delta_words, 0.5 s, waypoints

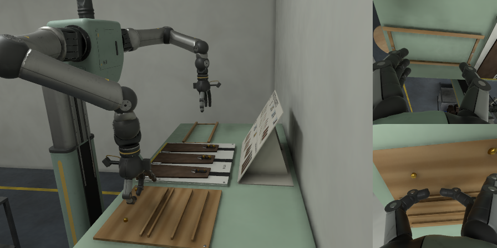R -182 456 801, 1 100 3, 23 -3 97, 18, tips 0 -19 129, 23 101 131, 0 17 130, -23 103 129. L 74 360 1575, 0 100 -1, -22 -1 -98, 105, tips 0 62 145, 23 -60 147, 0 -61 146, -23 -61 146. Base. Camera 505, -2 28 96, 100 6 0

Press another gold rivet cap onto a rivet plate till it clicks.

R left 31 down 25 near 46 tipright 1 open 1t500499500i500502498m500500500r500500500 L right 0 open 1t500501500i500500500m500500500r500501501 B500499500
